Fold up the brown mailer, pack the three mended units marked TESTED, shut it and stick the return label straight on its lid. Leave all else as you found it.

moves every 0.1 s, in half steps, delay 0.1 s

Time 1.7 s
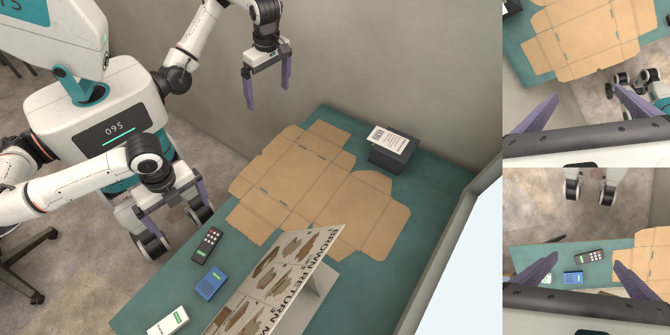C554 R444666333500600500579500562128e373610311 L503651426500600500421500438128e471597493

hold
R500496500 L500496500
R500486500e500486500 L500486500e500486500
R500470500e500470500 L500470500e500470500
R500458500e500460500 L500458500e500460500
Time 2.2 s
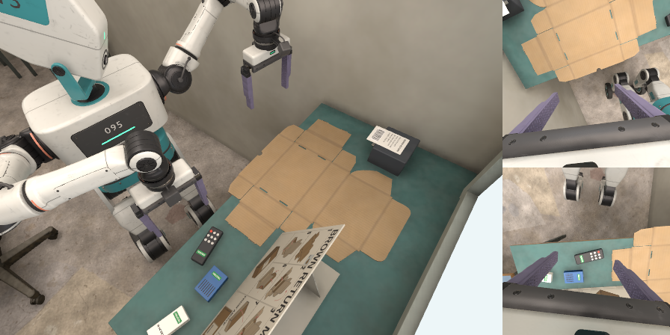C554 R445664333500600500579500562128e373608311 L503648426500600500421500438128e471596493

R500450500e501456502 L500450500e499456498
R500452500e501456502 L500452500e499456498
R500458500e500458500 L500458500e500460500
R500462500e500460500 L500462500e500460500
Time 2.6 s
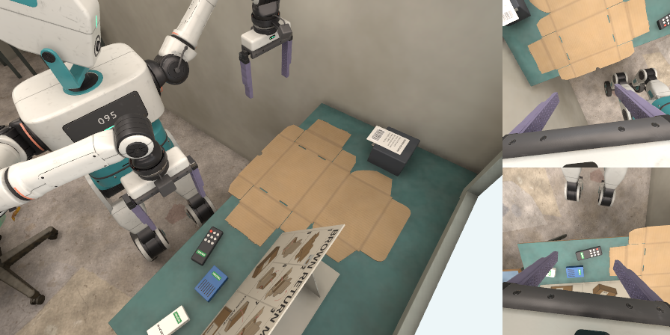C554 R445652333500600500579500562128e373597312 L503636426500600500421500438128e470584492

R500462500e500462500 L500462500e500460500
R500462500e500462500 L500462500e500462500
R500464500e500462500 L500464500e502464501
R500462500e500460500 L500462500e500462500
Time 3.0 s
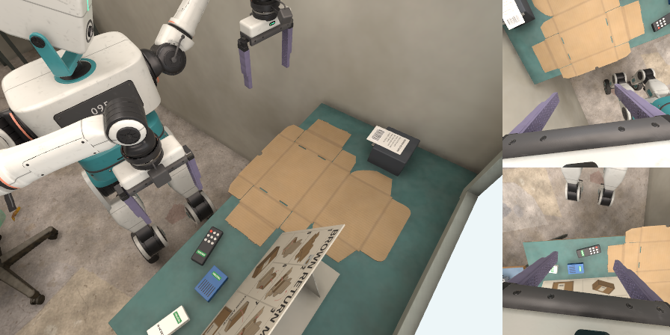C554 R445645333500600500579500562128e373590312 L503629426500600500421500438128e470578492

R500460500e500460500 L500460500e500460500
R500462500e500462500 L500462500e500460500
R500470500e501466498 L500470500e501464502
R500482500e499474496 L500482500e503474503
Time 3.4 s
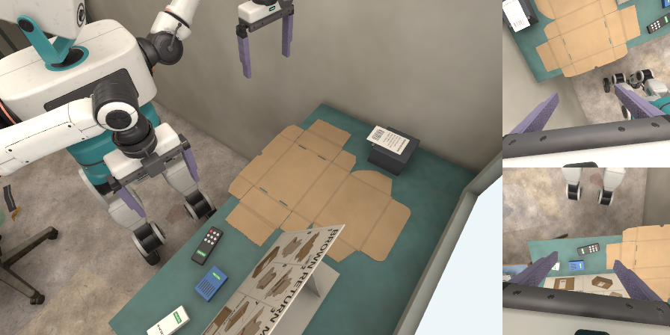C554 R445636333500600500579500562128e373581312 L503620426500600500421500438128e470569492

hold
L500500500
hold
hold
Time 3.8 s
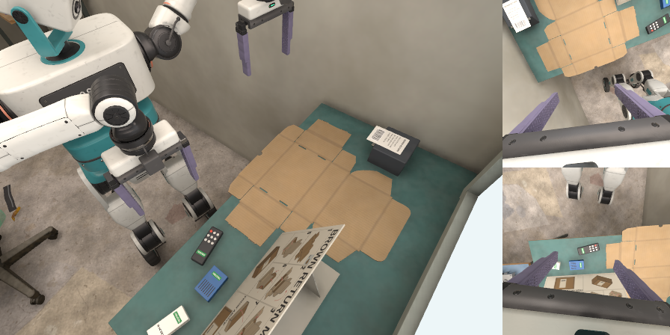C554 R444635333500600500579500562128e373578311 L503619426500600500421500438128e471566493

hold
hold
R500500500 L504502501498498501500
L512508503495496503500
L521516506493494504500
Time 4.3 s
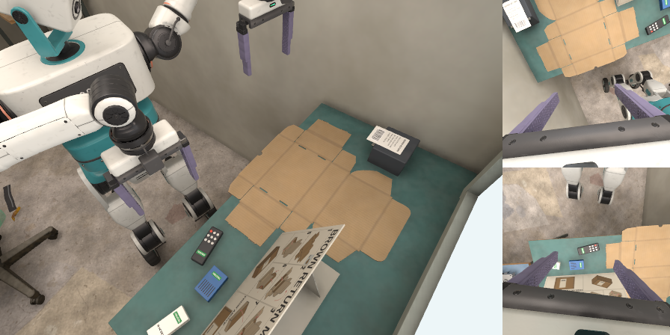C554 R444635333500600500579500562128e373578311 L504620427499600498422498437128e471567494

L528524505488494505500
L532532502485492509500e522552518
L537542500483490510500e529564516
L540554496484492512500e532572513
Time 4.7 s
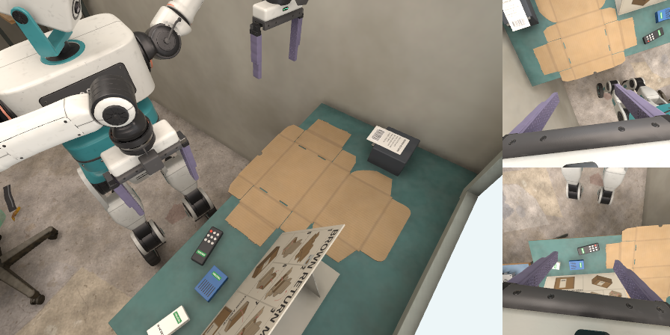C554 R444635333500600500579500562128e373578311 L510626427494599489426488434128e474574496

L540566488484494512500e536578505
L537576477484494512500e538582496
L533584463488498513500e541584484
L528590449490502514500e548584467
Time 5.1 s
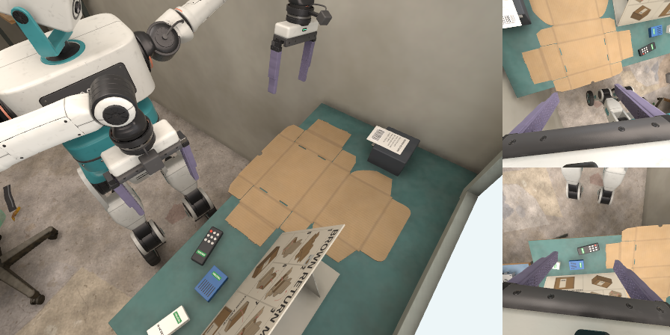C554 R444635333500600500579500562128e373578311 L519641424485596476431472433128e482592498

L520594433493506511500e552580454
L513592421496510507500e549574439
L505586412501514504500e548564428
L498578406504518501500e545542417
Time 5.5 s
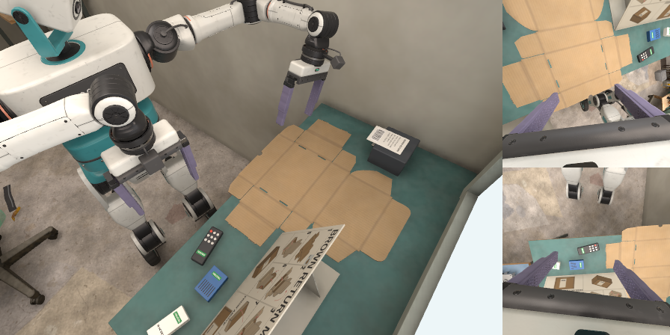C554 R445635333500600500579500562128e373578311 L523662408475593473430463438128e493610487

L495564401505520495500e538530411
L495552403509522490500e533518405
L494544412510522486500e527506406
L499530417511522482500e520492408
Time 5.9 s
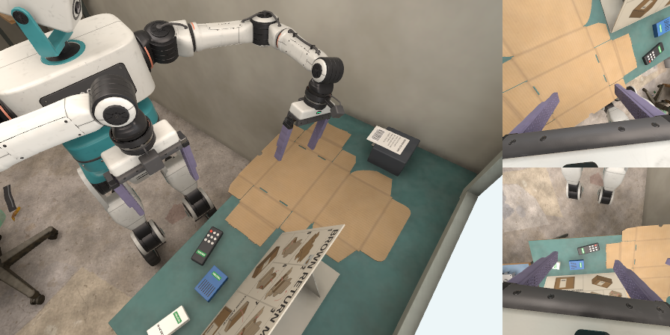C554 R445635333500600500579500562128e373578311 L522675387475595483420469449128e502617467

L503522426511522480500e512486414
L509510436510520478500e507480425
L510504447508516477500e504474439
L511498457508514479500e502476447
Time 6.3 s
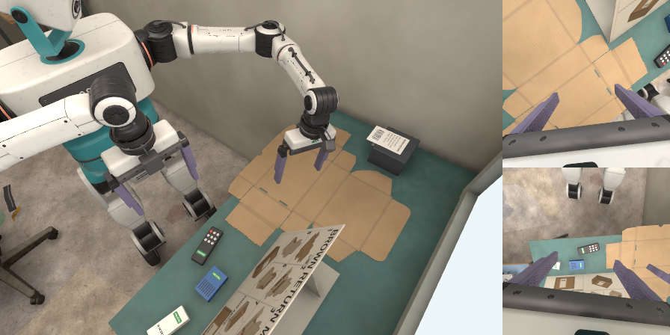C554 R444635333500600500579500562128e373578311 L523680371487599494409486461128e506614448

L511492466507512483500e498482454
L511492474506508487500e498484468
L507496483502504492500
L504500493501502496500
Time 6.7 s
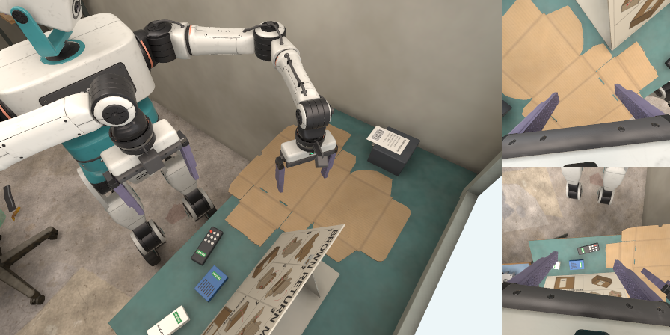C554 R444635333500600500579500562128e373578311 L526678364499600500405499468128e506610437

hold
hold
hold
B501500503
B505500513
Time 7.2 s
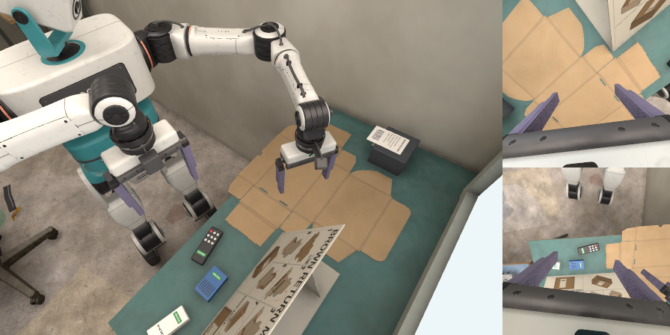C554 R445635333500600500579500562128e374578311 L526678364500600500405500468128e506610436

B511500527
R504502501 L501502502 B516501541
B521501552
L501500502 B524501561
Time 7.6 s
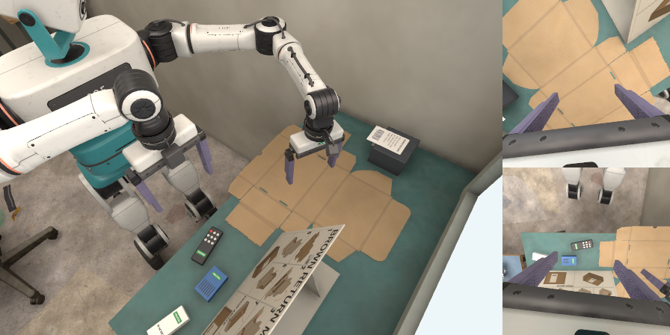C554 R456635337500600500572500569128e384578308 L534678375500600500409500459128e507610443

B527501567
L499500502 B528502571
R501500502 B529502572
B528502571
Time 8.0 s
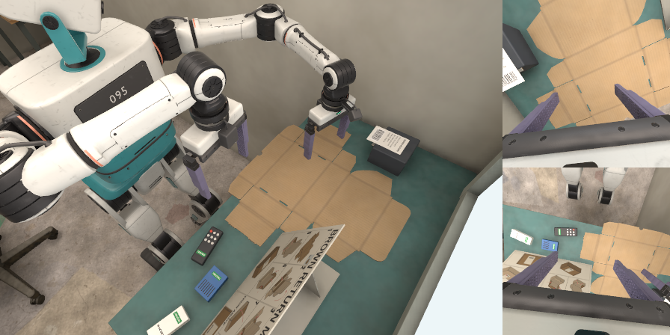C554 R479635347500600500556500583128e414578305 L547678401500600500419500441128e507610461

L500500500 B525502566
B522502558
R498498499 B519501547
L501500498 B514500535
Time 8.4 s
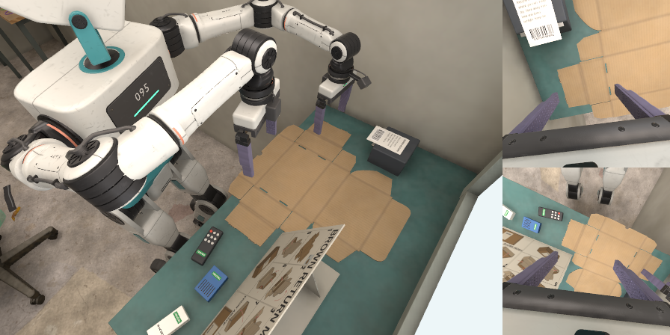C554 R499635361500600500539500592128e444578307 L555678428500600500432500426128e503610480

B509500522
L499498498 B503500509
R499500498 L499498498
hold
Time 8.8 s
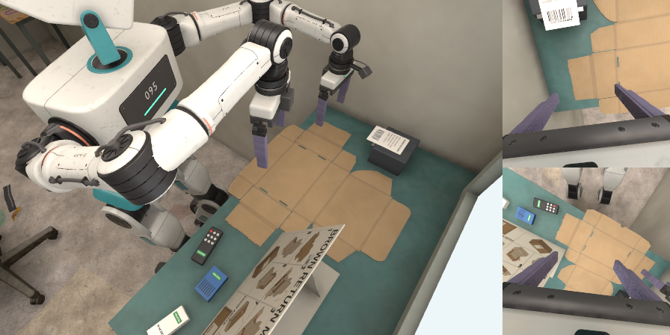C554 R504635366500600500534500594128e455578310 L556678435500600500436500423128e501610485

hold
hold
hold
hold
R490528489500504500460 L509528504500500500460
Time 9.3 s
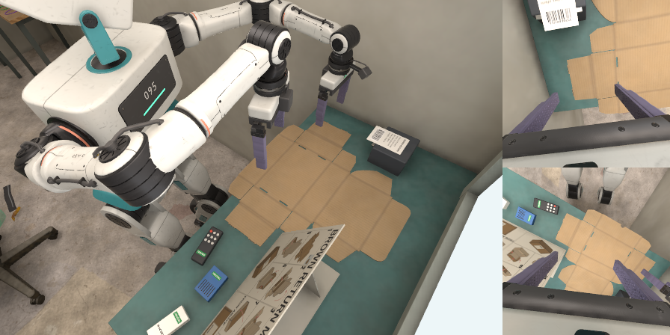C554 R503635365500600500534500594128e454578309 L556678435500600500436500423128e501610485

R481558478500510500460 L520558511500500500460
R473580470500514500460 L524570512500500500460
R468592465500516500500 L522564510
R466598464500516500500 L514538508
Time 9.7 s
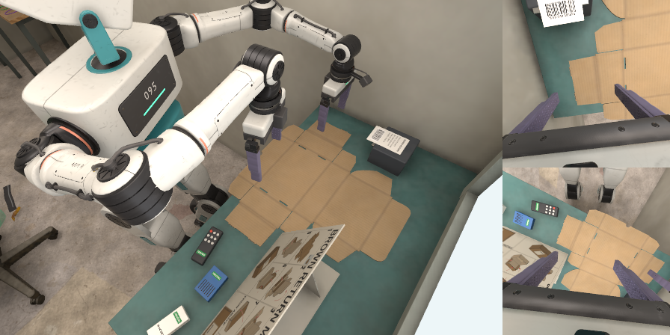C554 R499649360500600500542500591120e452585299 L560690437499600500436499423116e502615482

R466598464500516500460 L505512503501500498460
R466596464502516501460e482536460 L500500500501500498460
R467596462501516502460 L500500500500500500460
R467598462499516502460 L500500500500500500460
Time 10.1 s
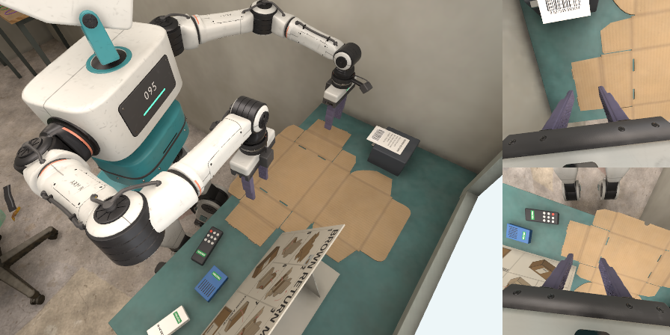C554 R492668353501600500551500586050e449592292 L561693438500600500436500423048e502616482

R468596465500516500470 L501500498500500500472
R471582470500514500500
R478564475500512500500
R487536486
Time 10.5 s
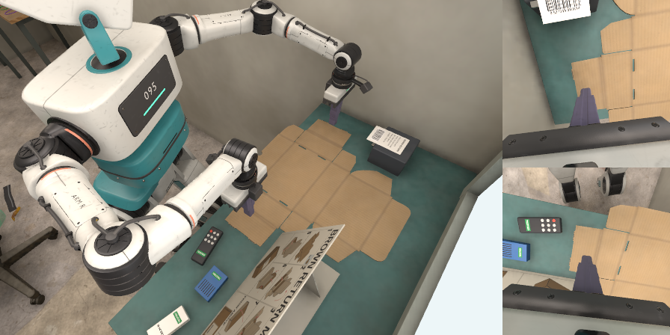C554 R485689345500600500561500579000e445601285 L561693437500600500436500423000e502616482

hold
hold
hold
hold
R500526500 L500526500
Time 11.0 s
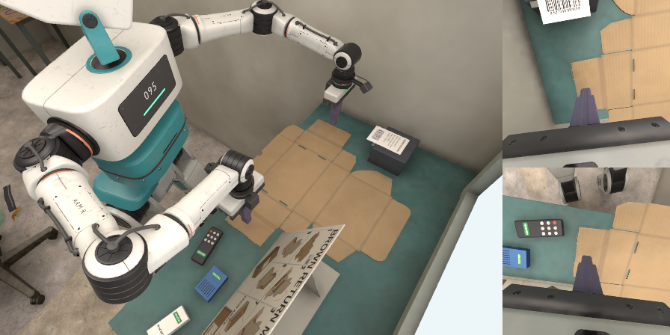C554 R484693343500600500563500577000e444604283 L561693437500600500436500423000e502616482

R500552500 L500552500
R502558501 L500558500
R502546499e509520506 L500546500
R500526500e505506505 L499524502
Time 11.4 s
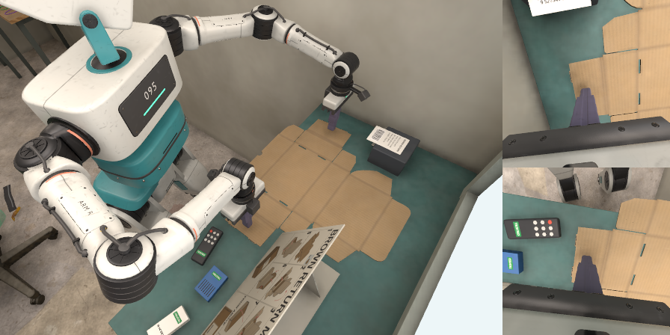C554 R484702343500600500563500577000e445609284 L561702437500600500436500423000e502620481

R498512501 L498508501
R487512509 L489510511e493494517
R476512519 L478510519
R476512519 L478510519
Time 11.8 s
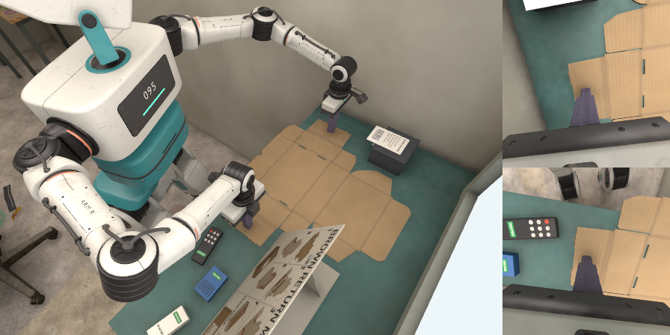C554 R484704344501600500563500577000e446608285 L561704438501600500436500423000e502620481

R483508508 L491504512
R483486493 L504482516
R475460479 L518456527
R470444465 L530442537
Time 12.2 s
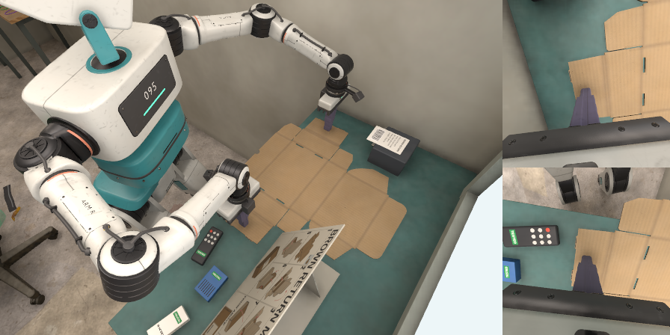C554 R480703345500600500563500577000e445608284 L559703441500600500436500423000e500619485

R464452457 L534452542
R477474471 L524474527
L508492508
hold
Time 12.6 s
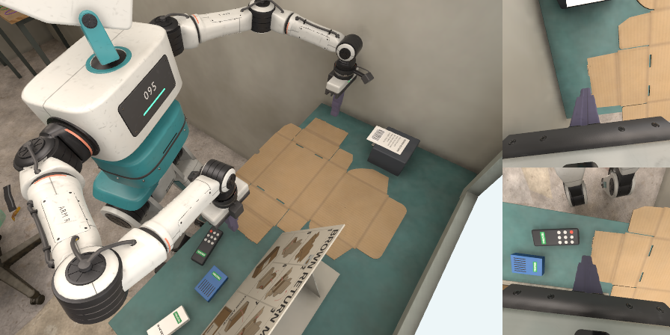C554 R474693338501600501563499577000e436603276 L565693448500600500436500423000e500616485

R500500500
R500504500 L500506500
R504530501 L503530497
R508556500 L506556493
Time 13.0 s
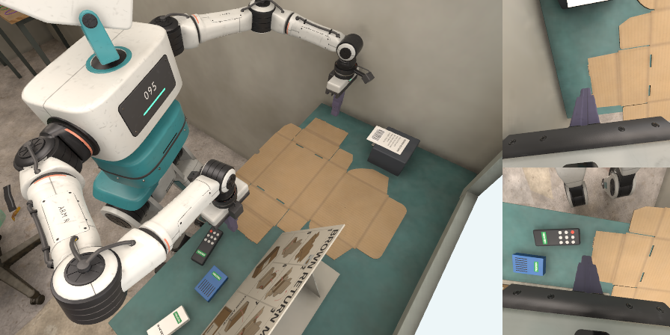C554 R474693337500600500563500577000e436603276 L565693449500600500436500423000e500616485

R508556500 L503556495
R504538501 L499538498
R499520502 L498518499
L501506498
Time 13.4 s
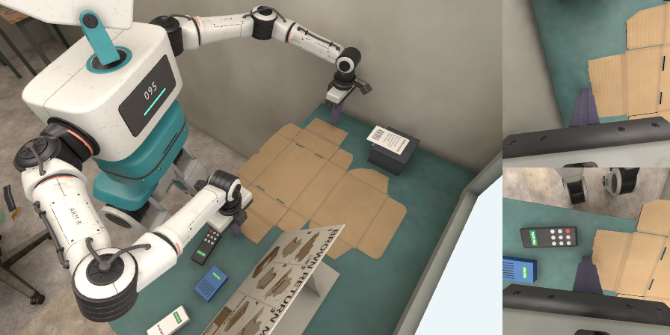C554 R475704338500600500563500577000e439609278 L565704448500600500436500423000e501621482

R503504505 L497502495
R506502508 L494498492
R508494510 L495490495
R506482508 L497482495
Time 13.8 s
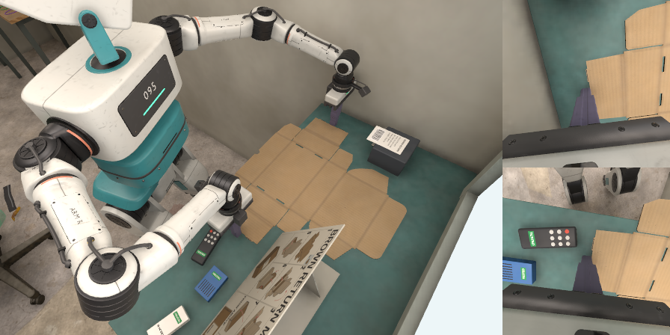C554 R475704338500600500563501577000e440609279 L565705447500600500436500423000e501621482

R508468508 L494470490e501482504
R510460511 L491460487e500478506
R514454516 L486456482e497476510
R521454524e511472511 L481458476e495482511
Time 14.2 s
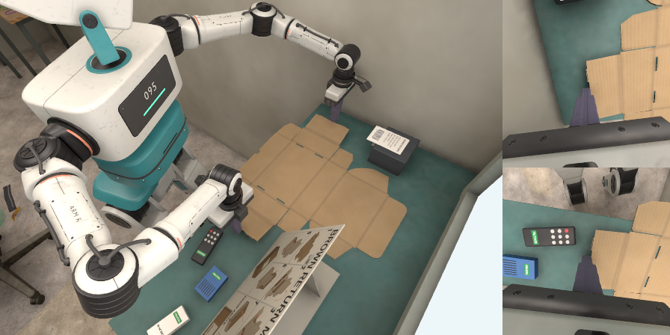C554 R476699339499600499564501577000e440606279 L565698447501600501437501423000e501618484

R524460527 L477464471e498486506
R522466526 L478470474
R511472511 L491476487
R502478494 L504480499
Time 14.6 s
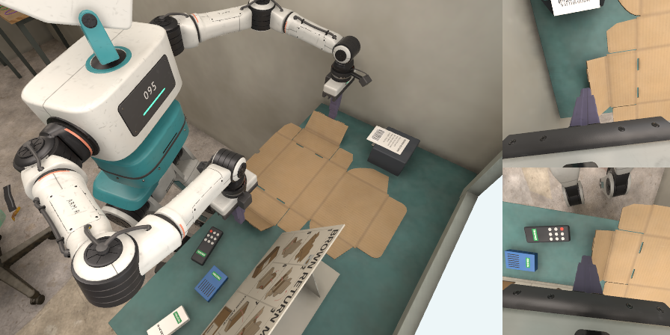C554 R479690343499600499564501577000e443601282 L561690442501600501437501423000e500614485

R516484477 L524486488
R537494468 L538494467
R556506467 L542506449
R567516474 L537516439
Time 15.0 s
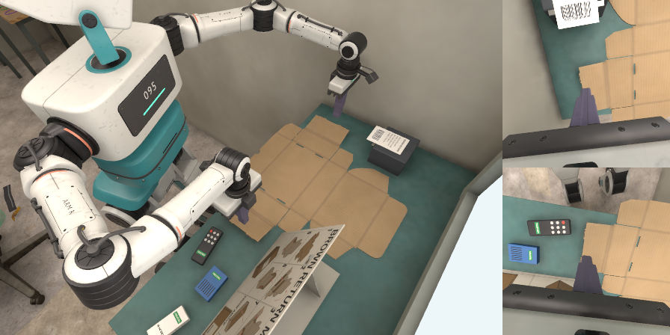C554 R484687339500600500563500577000e441600280 L566687439500600500436500423000e503614479

R571528490 L522528431
R571540504 L508540430
R563540511 L502540436
R551532509 L501532449
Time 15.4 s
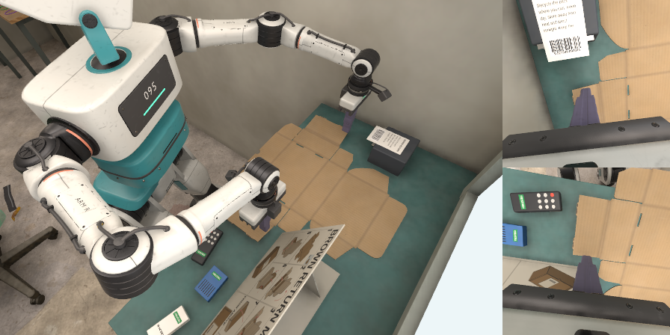C554 R499693337499600500563500577000e447605286 L571693424499600500436500423000e507617462

R530518506 L499518471
hold
L500500500
hold
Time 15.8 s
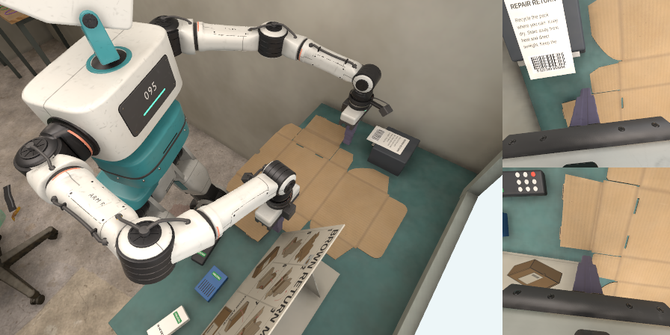C554 R506698338499600500563500577000e451609291 L571697417500600500436500423000e508620455

R500502500 L500502500
R502514501 L499514502
R501526502 L499526502
R503532503 L499534502500498500500
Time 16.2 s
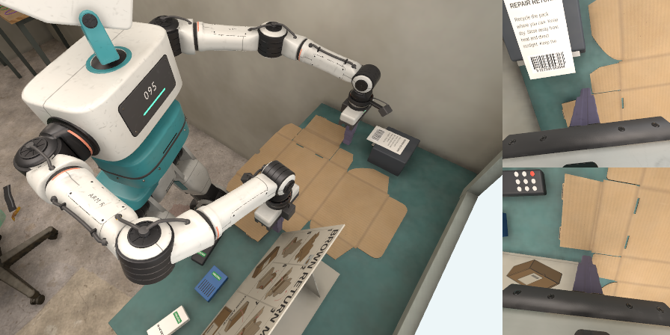C554 R506699338500600500563500577000e451609291 L571699418500600500436500423000e508620456

R503530503 L498530499
R504520507 L495518495
R508504510 L492504492
R508494508 L494492492e500488508
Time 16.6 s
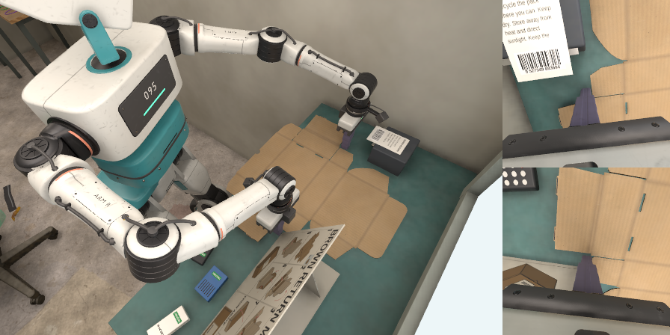C554 R507704339500600500563500577000e453613293 L570705417500600500437500422000e507623455

R507484506 L497482495
R506470508e504476501 L494470490
R509460513e503474503 L491462487
R515454521 L484456481
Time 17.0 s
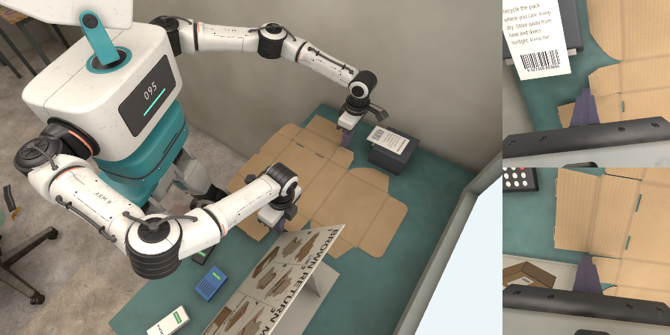C554 R507701339499600500564501577000e453610294 L570701417501600501437501422000e508620456

R520452526505498497500 L480456474495502503500
R528456534511498490500 L472460466489502510500
R533464540517500484500 L467466460481500516500
R539476548522500481500 L461478452478500519500
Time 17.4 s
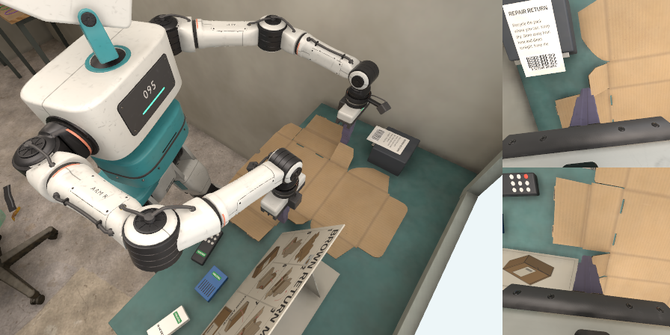C554 R511691344502600502563497578000e454606295 L567691413499600498437497422000e508616458

R541486550523500483500 L459488450478500519500
R544494553521500483500 L458494449479500517500
R542506551521500483500 L456506449479500517500
R541520548519500482500 L461520452481500516500
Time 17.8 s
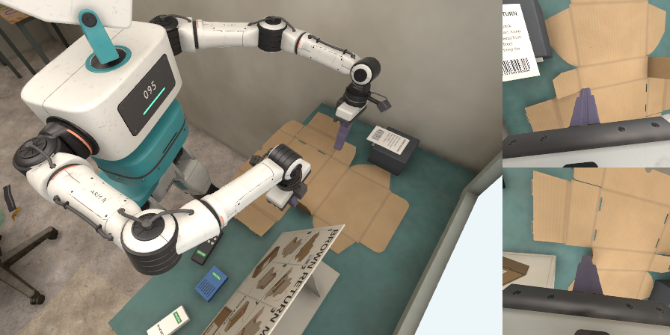C554 R519688355514597518562477575000e454608294 L558688402485597482439477424000e508618459

R536530543516500486500 L466530458484500512500
R530538537 L470538463490500508500
R523544529503500497500 L476544473e500518492
R516544519e512524524 L484542481
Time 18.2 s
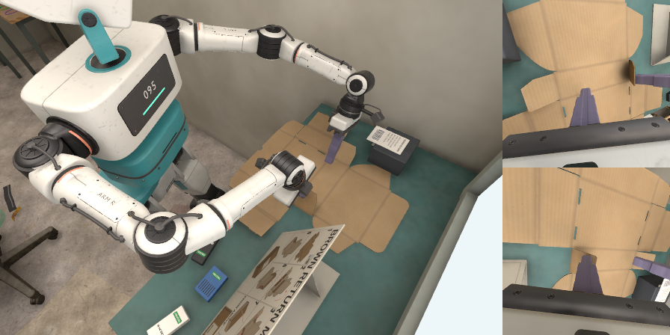C554 R527694364523593529559463572000e455616298 L550694392477593471442463428000e507624458

R510538511e509516519 L491534487
R505520505 L494520492
R502502501 L498502499
R497464495 L505466505
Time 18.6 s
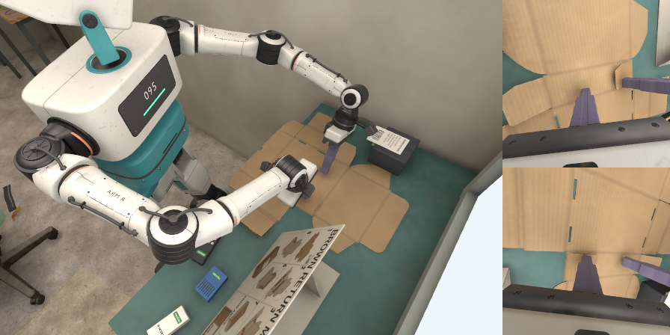C554 R530701367524593529558463572000e457620302 L547701389477593471442462428000e506627456

R491432487 L511432513
R475424471 L525424529
R458436454 L536438545
R452452454 L527464532
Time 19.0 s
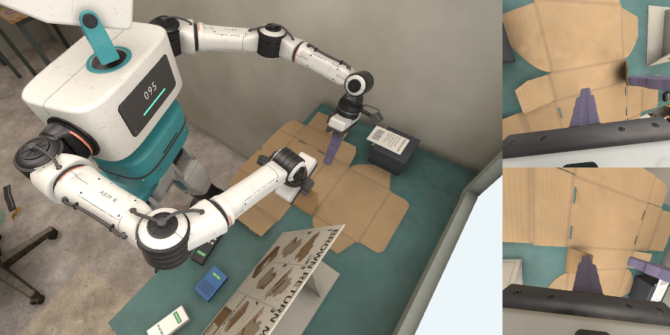C554 R527690364524593529558462572000e455613296 L550690392477593471442463428000e507622458

R446468463 L505488512502502501540
R429484477 L473494501502502501540
R414494490 L444488502502500499540
R402506509 L426492505508498492540e489488572
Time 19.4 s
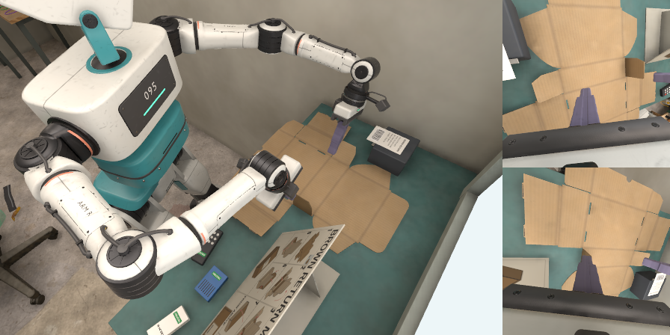C554 R515682356524593529558462572000e445608284 L551685396476593471441463428000e507619461

R397518522499500502500e468492473 L422502504519500484540
R397528529494500507500 L427518503528500479540
R403534532486500513500 L435534503531500475540
R407542538477500523500 L441550505526500478540
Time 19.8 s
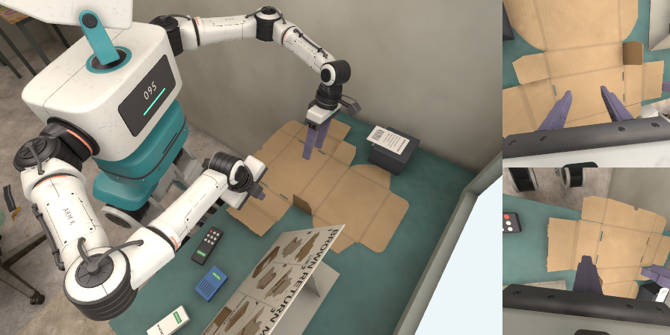C554 R492685359523593527559464572000e439606278 L535685397488598484438480424077e505616472

R413548539470500529500 L449562505521500485532
R424544536468498527500 L459570506510500492500
R441536526474498522500 L470570504
R467520514484500512500 L484556504
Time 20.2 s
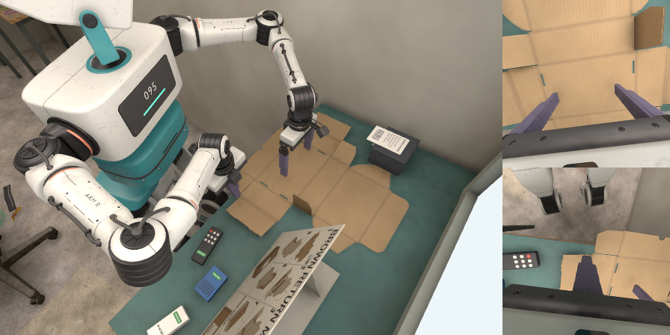C554 R473695367506600507563491577000e452607292 L524698398500600500437500422128e506619470

R488506505 L496540501
L498526499
R502502499501500502500 L498528499
Re499494498
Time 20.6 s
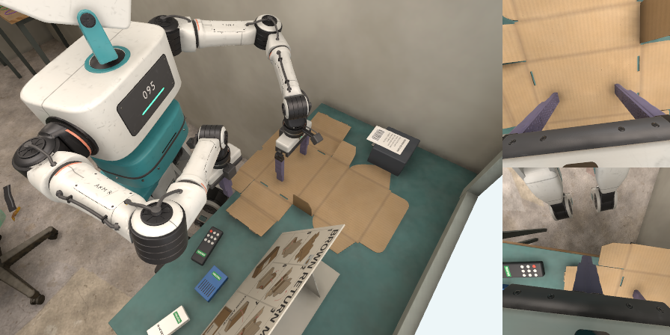C554 R468697369501600500563500578000e456608298 L522704399501600499437500422128e505622471

Le502504494
hold
hold
hold
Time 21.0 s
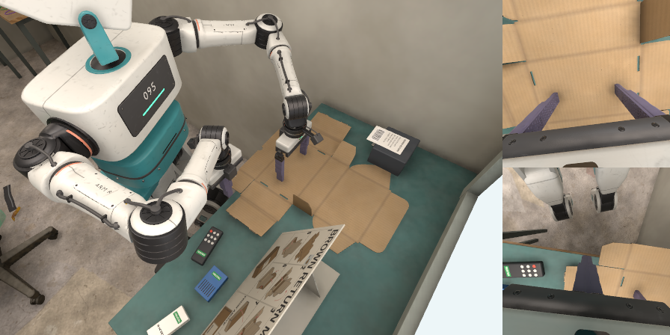C554 R469697369500600500563500578000e456607298 L522704399500600500437500422128e505621470

hold
R504502501
R506502500
hold
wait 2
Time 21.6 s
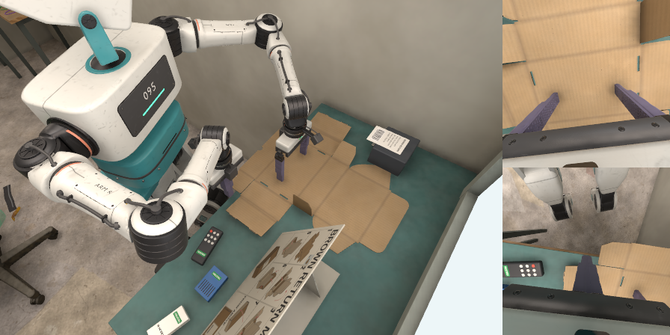C554 R469697369500600500563500578000e456607298 L522704399500600500437500422128e505621470

R501500498 L499520498
R500500494 L499514498
L493514486
R500502494 L486514474
R500502494 L482514466
